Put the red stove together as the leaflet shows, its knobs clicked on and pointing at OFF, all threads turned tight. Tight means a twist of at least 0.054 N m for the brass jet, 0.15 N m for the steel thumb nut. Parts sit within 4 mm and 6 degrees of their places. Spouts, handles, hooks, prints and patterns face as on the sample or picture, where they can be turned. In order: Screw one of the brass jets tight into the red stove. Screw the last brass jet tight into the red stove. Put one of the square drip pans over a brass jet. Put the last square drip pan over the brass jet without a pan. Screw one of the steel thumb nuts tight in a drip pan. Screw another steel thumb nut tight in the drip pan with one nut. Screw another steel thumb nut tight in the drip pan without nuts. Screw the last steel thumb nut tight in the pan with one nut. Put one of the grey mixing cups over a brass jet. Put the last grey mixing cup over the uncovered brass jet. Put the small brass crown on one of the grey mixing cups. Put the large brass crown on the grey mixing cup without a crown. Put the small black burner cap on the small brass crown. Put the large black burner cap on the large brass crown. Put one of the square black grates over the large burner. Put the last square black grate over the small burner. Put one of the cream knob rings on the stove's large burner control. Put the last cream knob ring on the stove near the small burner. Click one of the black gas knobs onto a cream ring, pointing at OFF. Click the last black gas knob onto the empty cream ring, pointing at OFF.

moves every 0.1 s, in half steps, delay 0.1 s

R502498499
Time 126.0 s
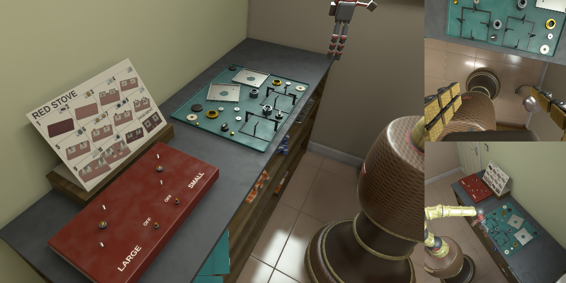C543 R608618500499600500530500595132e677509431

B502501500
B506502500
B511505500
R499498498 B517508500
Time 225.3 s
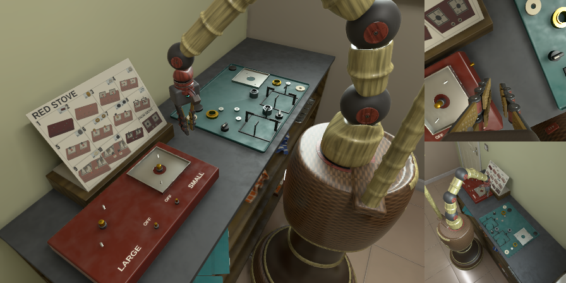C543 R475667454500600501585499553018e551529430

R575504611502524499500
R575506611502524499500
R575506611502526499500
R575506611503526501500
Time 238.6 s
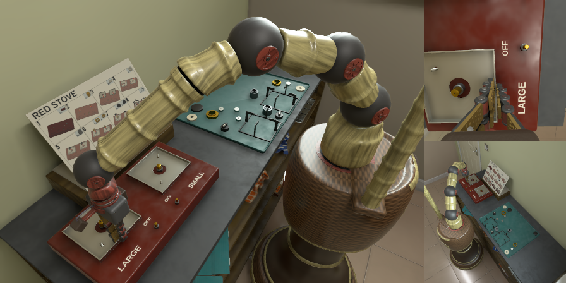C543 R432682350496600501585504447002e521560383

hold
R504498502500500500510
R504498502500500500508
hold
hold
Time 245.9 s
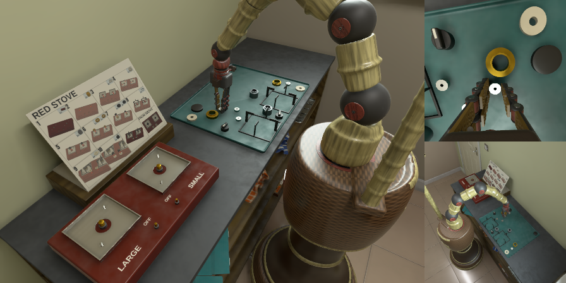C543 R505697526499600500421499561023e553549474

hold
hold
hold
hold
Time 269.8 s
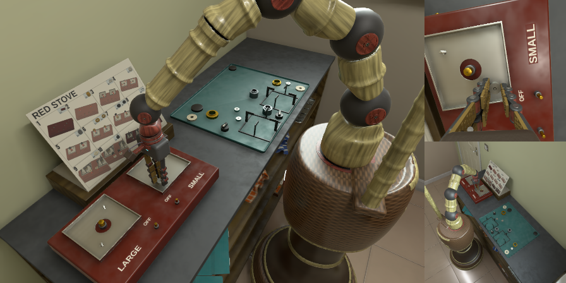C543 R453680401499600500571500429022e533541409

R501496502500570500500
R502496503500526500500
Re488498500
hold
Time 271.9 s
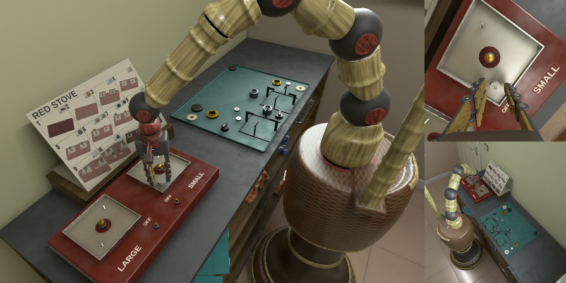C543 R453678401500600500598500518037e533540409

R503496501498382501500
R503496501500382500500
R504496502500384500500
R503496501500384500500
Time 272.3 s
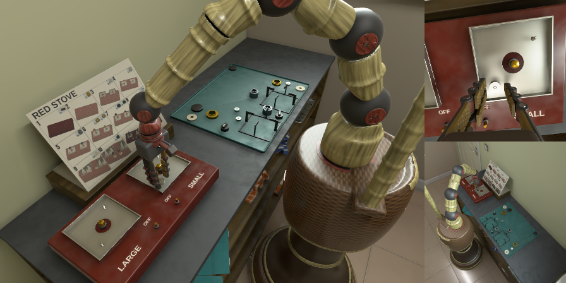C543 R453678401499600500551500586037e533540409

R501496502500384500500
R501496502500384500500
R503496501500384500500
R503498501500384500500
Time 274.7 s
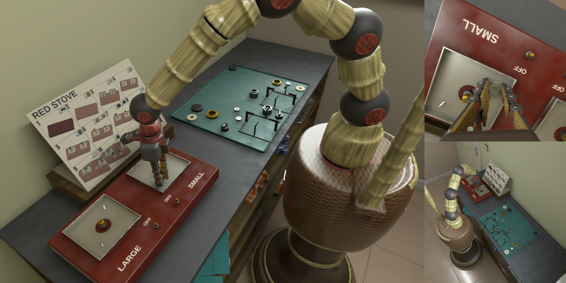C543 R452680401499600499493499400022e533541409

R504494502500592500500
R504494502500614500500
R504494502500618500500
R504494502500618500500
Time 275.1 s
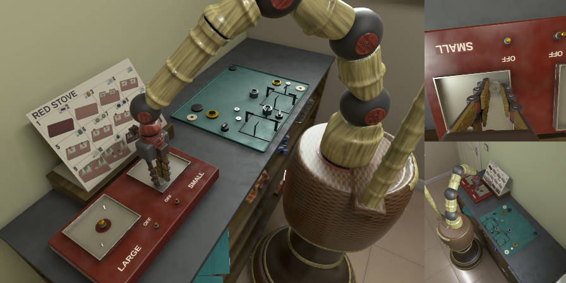C543 R452680401499600499434499425022e533541409

R505494501502618499500
R504496500501618497500
R504496500499620498500
R502496499498622501500
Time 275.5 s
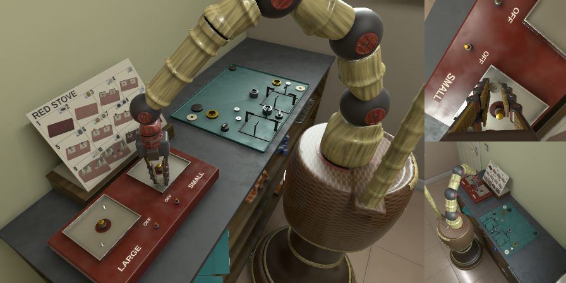C543 R453679401499600500400499498023e533541409

R504496502500622500500
R504496502500620500500
R503496501500620500500
R502496499500620500500
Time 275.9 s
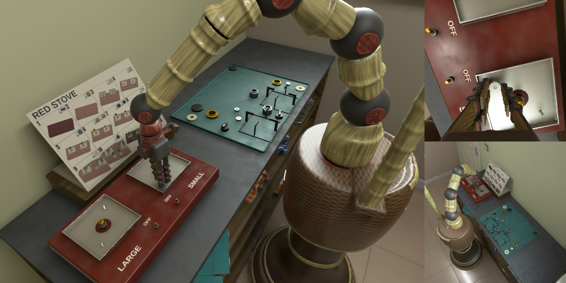C543 R453679401499600500434499575023e533541409

R503496501499620498500
R503496501498620501500
R501496502499620503500
R501496502499620503500
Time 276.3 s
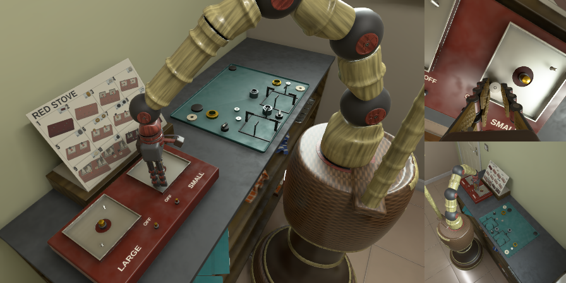C543 R453679401499600500513500599023e533541409

R503496501498620501500
R503496501500620500500
R501496502500620500500
R502496503498620501500
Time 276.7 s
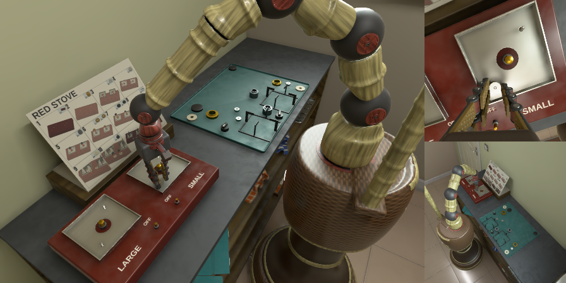C543 R453679401499600500584500555022e533541409

R503496501498620501500
R501496502500620500500
R502496503500612500500
R503496501501574502500
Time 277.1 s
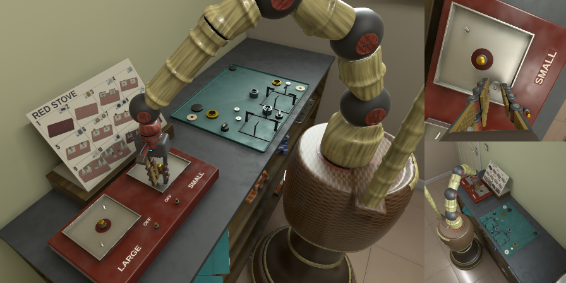C543 R453679401500600500596500473022e533541409

R501496502501530502500
hold
hold
R502496503500502500512
Re487498498
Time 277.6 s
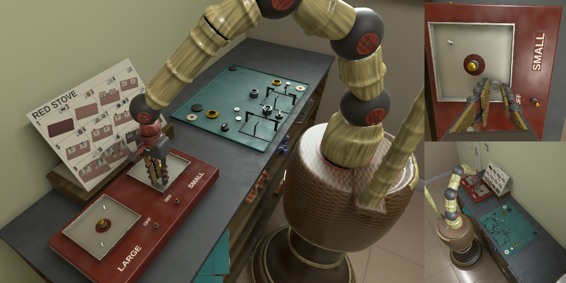C543 R453679400500600500588500453022e533541409

hold
hold
hold
R503496501
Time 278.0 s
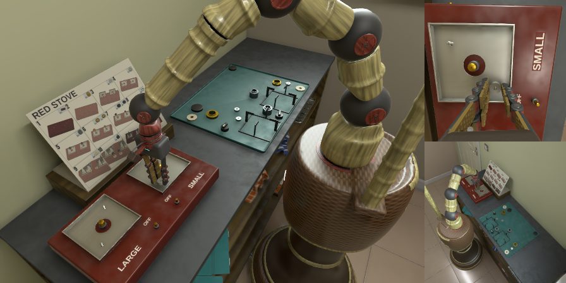C543 R452679401500600500588500452028e533541409

hold
hold
hold
hold
R503482501
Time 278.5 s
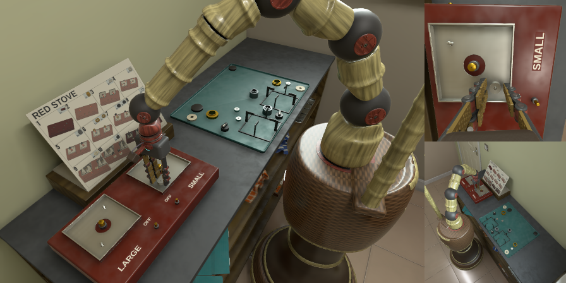C543 R453679401500600500588500452034e533541409

R505466504500498500506
R510446513499490503500
R520438530500480500500
R538446564500468500500
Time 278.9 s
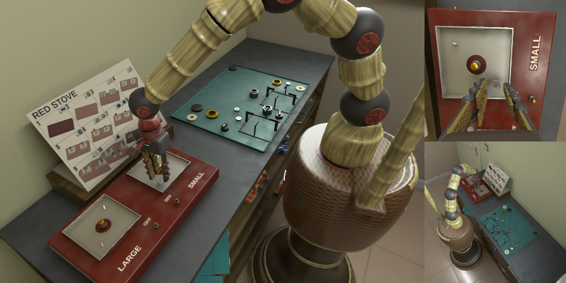C543 R453674401499600500589501455034e536538409

R556466595500458500500
R566484612500454500500
R568494615501452497500
R567502614502452499500
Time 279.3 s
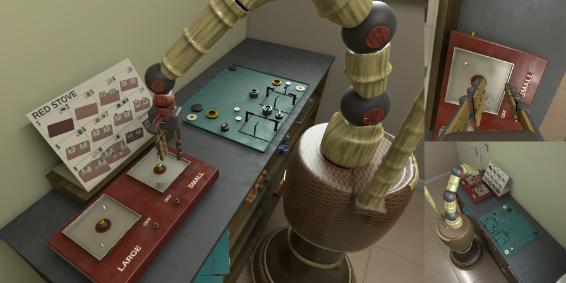C543 R463666419498600499598502481040e546530417

R566508612502452499500
R569510613502452499500
R569510613502450499500
R567510614502450499500
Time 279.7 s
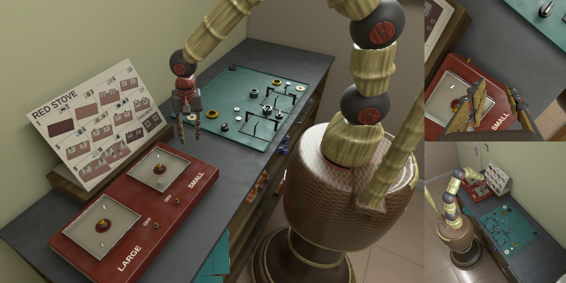C543 R477668443499600499599502516040e553527427

R567510614502452499500
R567512614502452499500
R567512614502452499500
R567510614503452498500
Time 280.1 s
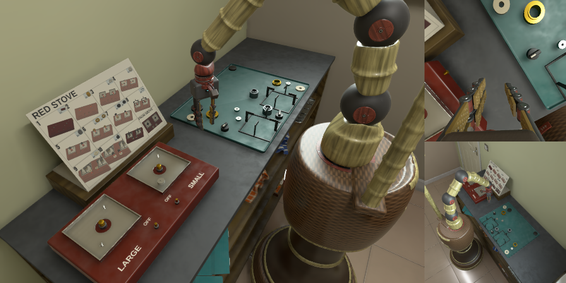C543 R491670466499600499587502550040e559526437

R567510614504452500500
R565510615503452501500
R567512614502452499500
R567512614503450498500
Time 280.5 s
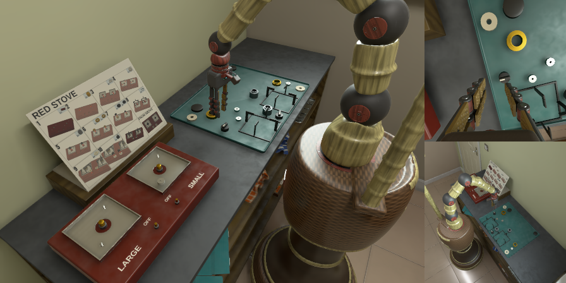C543 R504673490498600499564502577040e564527448

R566514612503452498500
R559518604502456499500
R553524590502460499500
R541530569504466500500
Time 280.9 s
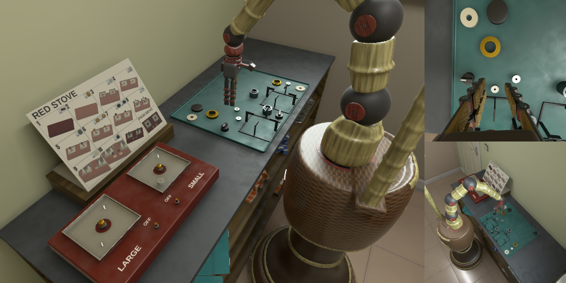C543 R518676514499600499535501594040e567531460

R527532546504474500500
R516528523502484499500
R505520509502490499500
hold
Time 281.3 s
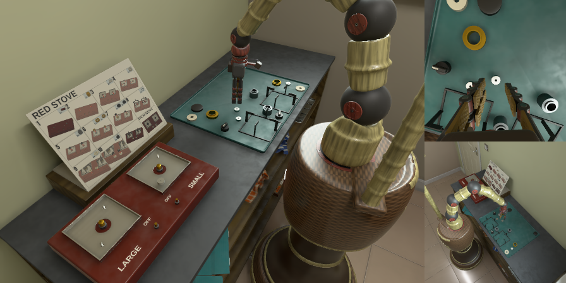C543 R524683525499600500516501599040e567536468

R501500497
hold
hold
hold
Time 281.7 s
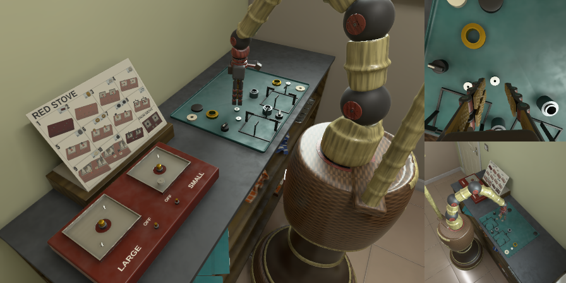C543 R524685525499600500514500599040e567537469

hold
R500496496
hold
R500496496
hold
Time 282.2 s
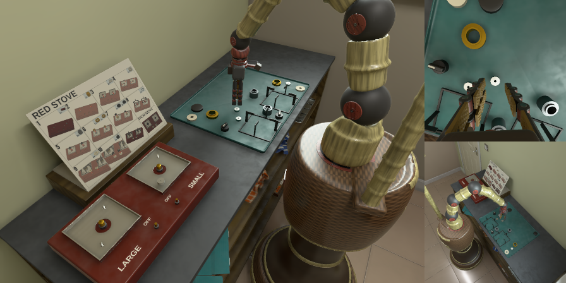C543 R524685525499600500514500599040e567537469

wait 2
R502510499
R502522499
R501534497
R501538497
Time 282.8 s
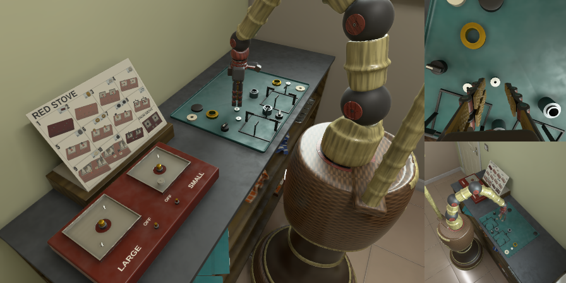C543 R524687525499600500514500599040e566538470

R502536496
R502528496
R502518496
R501508497
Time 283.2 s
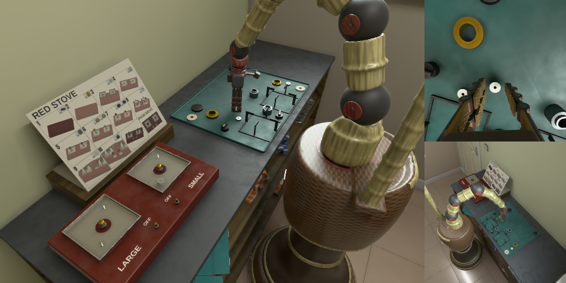C543 R524695525499600500514500599040e563543474

Re489504513
R502498499
hold
R502498496500500500471
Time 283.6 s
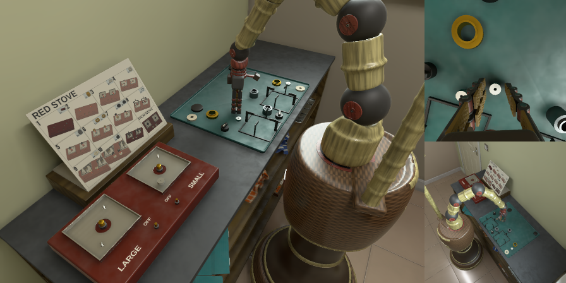C543 R524697525499600500514500599040e563543475

R501496497
hold
hold
hold
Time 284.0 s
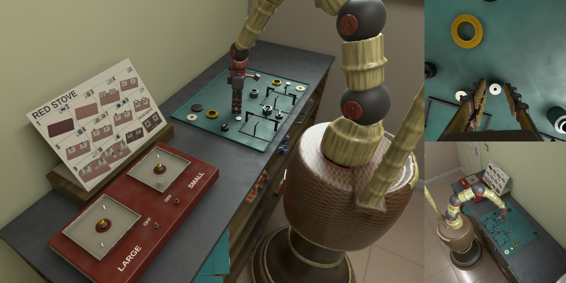C543 R524697525499600500514500599035e562543475

hold
hold
hold
hold
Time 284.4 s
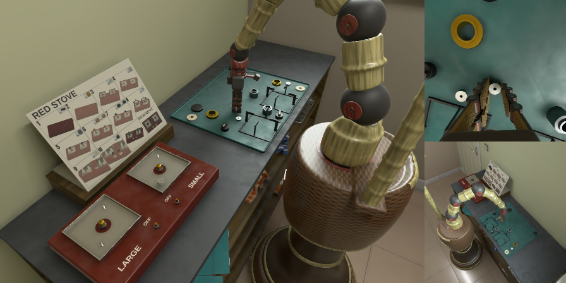C543 R524697525499600500514500599022e562543475

hold
hold
hold
R501482497500496500500
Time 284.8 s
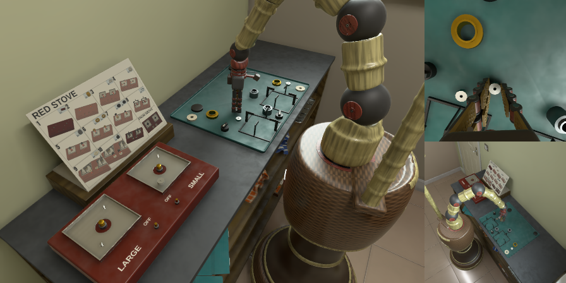C543 R524697525499600500514500599022e562543475

R498466492500490500500
R488450477500472500500
R476442456500454500500
R458438429500436500500
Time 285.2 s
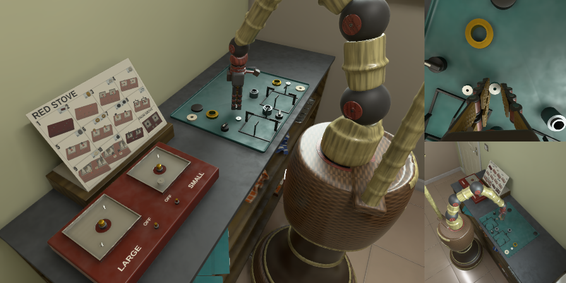C543 R522690522499600500500500600022e564540471

R443440408500422500500
R434452397500416500500
R431462395498414501500
R429472396497414499500
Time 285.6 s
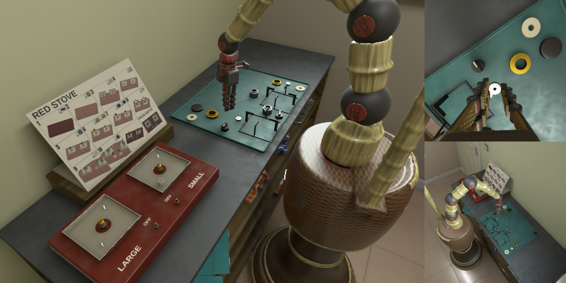C543 R510679503500600501446499584022e563532457

R425476396498414501500
R421478398498416501500
R419476399498416501500
R418476400498414501500
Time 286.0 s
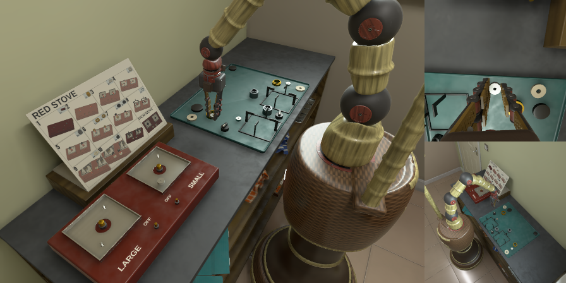C543 R494674481500600501407499537022e558529446

R416476401498414501500
R415478404498416501500
R413478405498416501500
R411478409497414502500
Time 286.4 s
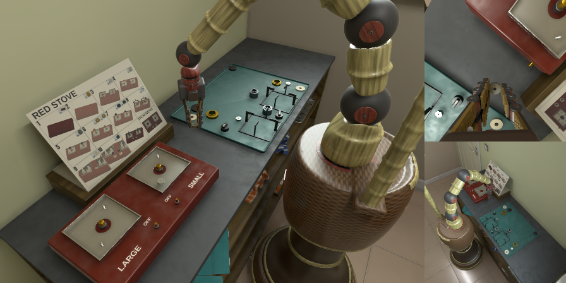C543 R476670461500600501403500476022e551530436

R409478410497414502500
R412484415498420501500
R417490423498426501500
R427502436498436501500
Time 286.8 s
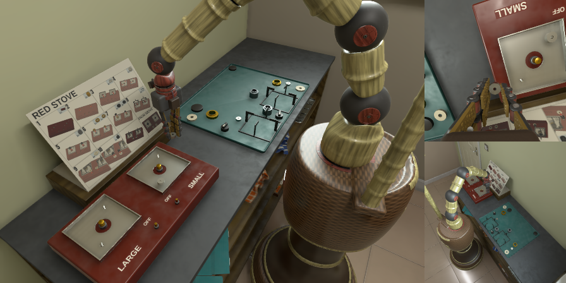C543 R457667441500600501434500425022e542533428

R440512450498446501500
R464526466498458501500
R481532483498470501500
R495526496499484503500
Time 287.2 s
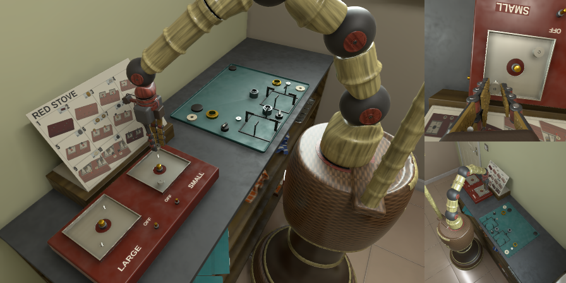C543 R446670431500600500465500406022e533539423

R500514500
R503504501
hold
hold
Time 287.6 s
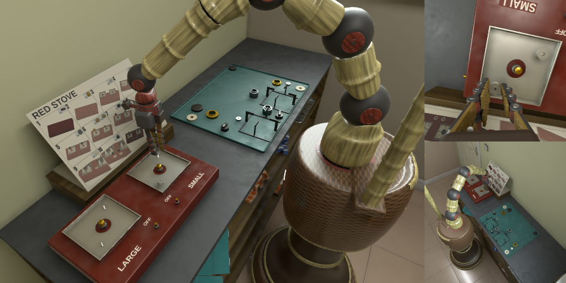C543 R445674431499600500469500405022e531542423

hold
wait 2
R504496502
R505496504
hold
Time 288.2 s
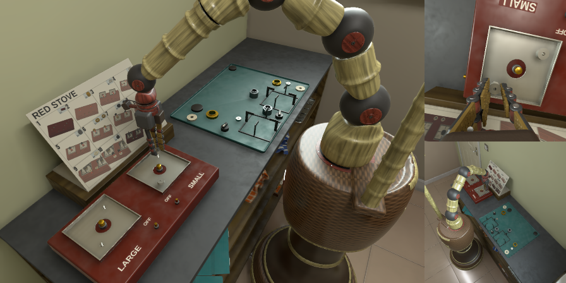C543 R445674431499600500469500405022e531542423

hold
hold
R501500502500494500500
R501504502500490500500
R501508502
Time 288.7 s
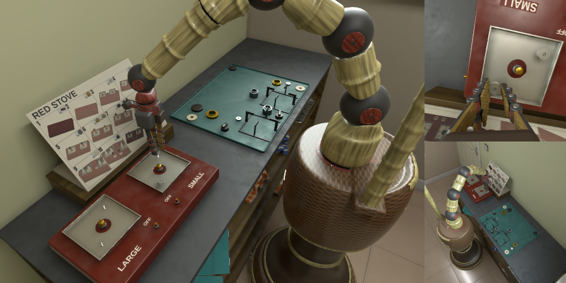C543 R445674431499600500471500404022e531542423

R503510501
R504510502
R504508502
R503508501
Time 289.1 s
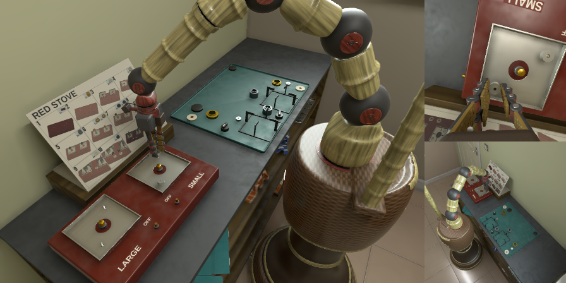C543 R445677432499600500473500404022e530543423

R503508501
R503506501
R504502502
R504500502
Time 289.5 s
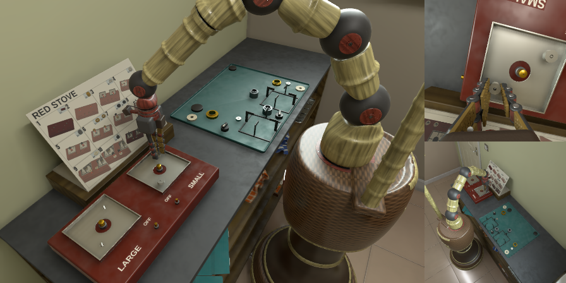C543 R445679431499600500473500404022e529544423

hold
hold
R504500502500546500500
R504500502500594500500
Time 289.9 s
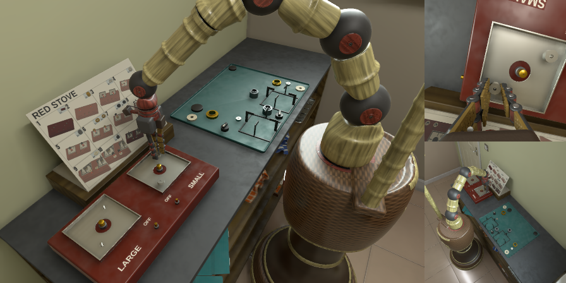C543 R445679431499600500473500404022e529544424

R504500502500616500500
R504500502500618500500
R504500502500618500500
R504500502498618501500
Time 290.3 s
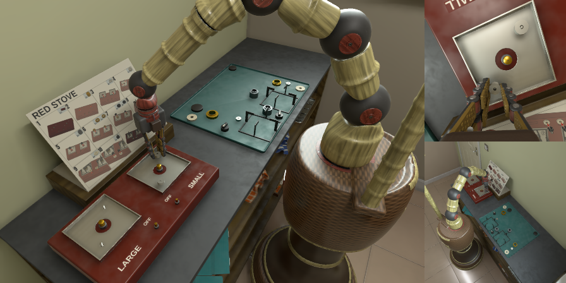C543 R445679432499600500415499447022e528545424

R505498501498618501500
R505498501500618500500
R505498501500618500500
R505498501500618500500
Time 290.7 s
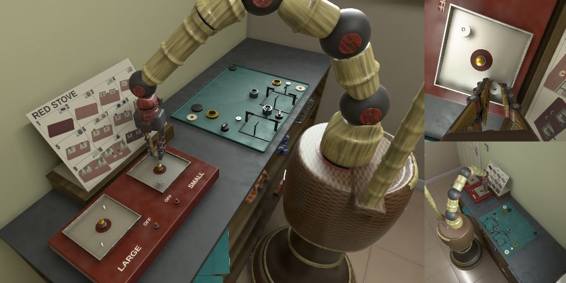C543 R445679432499600500404499529022e529545424

R504498500500618500500
R504498500500618500500
R504498500500618500500
R504498500500616500500
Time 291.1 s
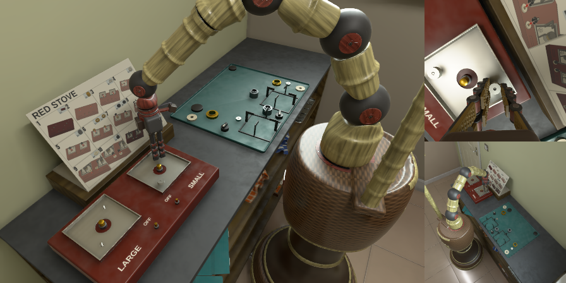C543 R445679432499600500459500591022e529545424

R503498501500616500500
R503498501500618500500
R503498501500618500500
R503498501500616500500
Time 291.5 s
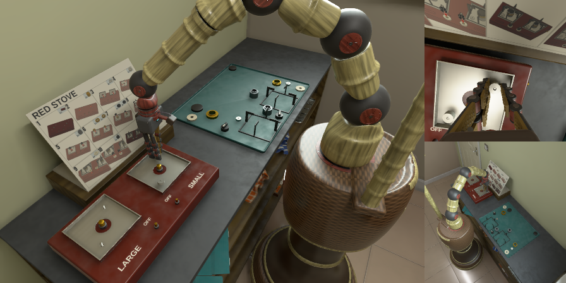C543 R445680432499600500542501591022e529545424

R503498501500616500500
R503498501500616500500
R503498501500616500500
R503498501500618500500
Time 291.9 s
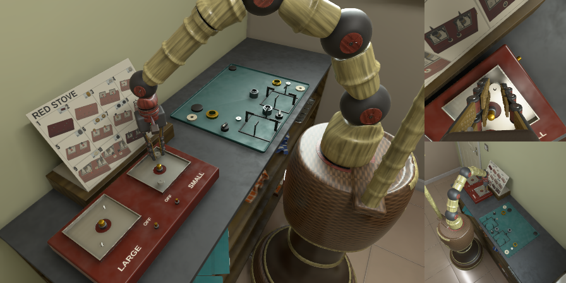C543 R445680432499600500596501529022e529545424

R501496502500618500500
R501496502500616500500
R501496502500616500500
R501496502500616500500
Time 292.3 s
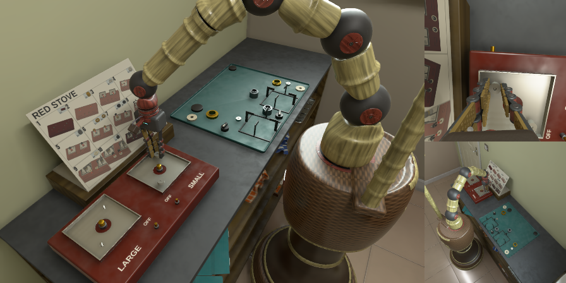C543 R445680432499600500585501447022e529545424

R501496502500616500500
R502496503500610500500
R502496503500570500500
R502496503500526500500
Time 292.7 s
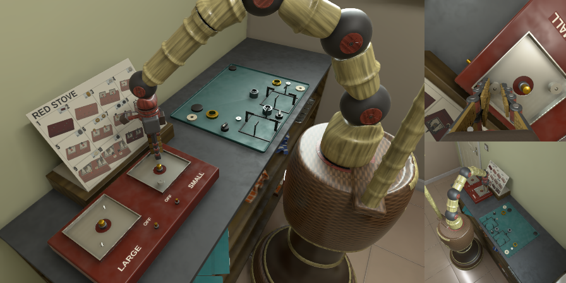C543 R445680431499600500518500402022e529545424

hold
R504496502500500500500
hold
R504496502500500500510
R504496502500500500509
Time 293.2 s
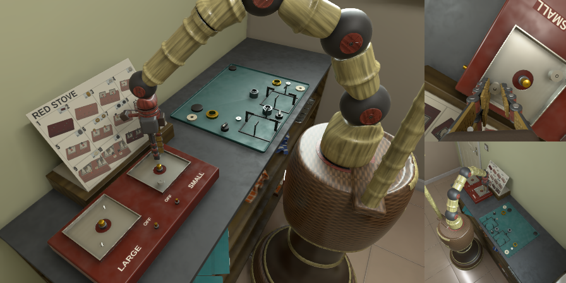C543 R445680431499600500506500400022e529545424

hold
hold
hold
hold
R501498502500490500506
